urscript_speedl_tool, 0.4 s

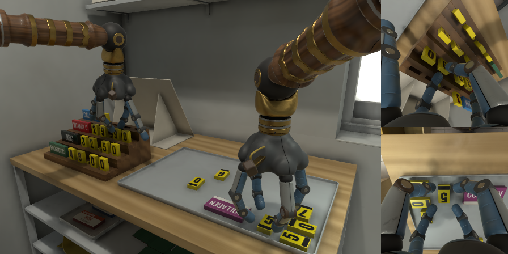R 157 337 496, 0 100 -1, -16 1 99, 59, tips 0 -39 179, 39 0 178, 0 39 179, -39 0 179. L -254 244 861, -10 98 14, -55 7 -83, 16, tips 0 17 178, 129 0 171, 0 -19 180, -115 0 177. Base. Camera 377, -1 28 96, 100 2 0

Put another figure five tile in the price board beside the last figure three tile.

speedl(in_tool([-0.001, 0.001, 0.043, 0.00, 0.00, 0.00]), a=5) # right
rq_move(189) # right
set_thumb([0.000, 0.014, 0.000]) # right
set_index([-0.010, 0.000, 0.000]) # right
set_middle([0.000, -0.016, 0.000]) # right
set_ring([0.013, 0.000, 0.000]) # right
speedl(in_tool([0.045, 0.020, -0.106, 0.14, 0.28, -0.51]), a=5) # left
rq_move(229) # left
set_thumb([0.000, 0.002, 0.000]) # left
set_index([0.021, 0.000, -0.015]) # left
set_middle([0.000, 0.003, -0.002]) # left
set_ring([-0.061, 0.000, -0.040]) # left
set_base([0.000, 0.000, 0.000])
